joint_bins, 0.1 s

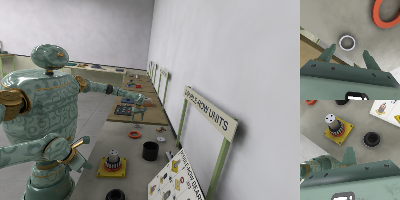R joints 68 77 -75 130 94 -52 9, 414 -212 157, 35 54 -76, 84 -54 0, 0. L joints 53 69 -52 79 109 -102 -11, 453 525 71, 1 -1 -100, -74 -67 0, 84. Torso joints 368. Base. Camera 709 -729 667, -12 95 -29, 98 17 13

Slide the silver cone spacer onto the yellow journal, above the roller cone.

128 128 128 128 128 128 128 1 128 128 128 127 128 128 127 195 128 128 128 128
